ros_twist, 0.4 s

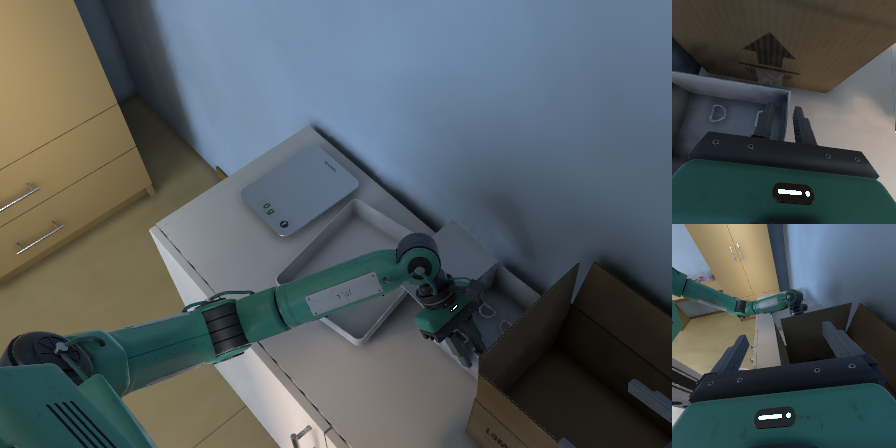R 575 -227 1161, 8 95 -30, 100 -8 1, 110. L 653 15 848, 2 -67 -74, -100 -3 0, 28. Camera 176 -269 1987, 34 47 -81, 76 -65 -5

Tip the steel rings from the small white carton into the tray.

right_twist: {linear: {x: 0.000, y: 0.000, z: 0.000}, angular: {x: 0.00, y: 0.00, z: 0.00}}
right_gripper: {position: 0.110}
left_twist: {linear: {x: 0.000, y: -0.002, z: -0.005}, angular: {x: 0.00, y: 0.00, z: 0.02}}
left_gripper: {position: 0.028}
